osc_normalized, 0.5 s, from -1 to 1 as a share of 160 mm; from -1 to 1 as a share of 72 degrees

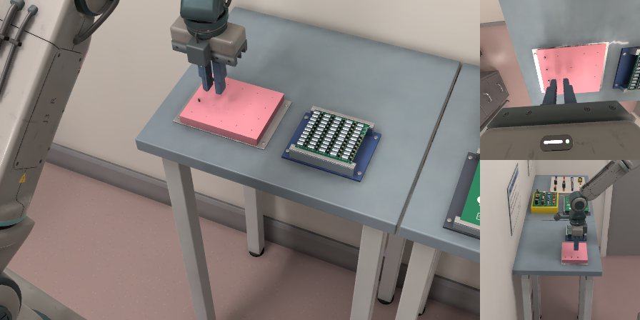R 608 66 863, 0 0 -100, 15 -99 0, 13. Camera -48 -481 1651, 52 40 -76, 56 -83 -5

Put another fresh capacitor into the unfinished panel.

[-0.021, 0.126, -0.171, 0.000, 0.000, 0.000, 0.77]
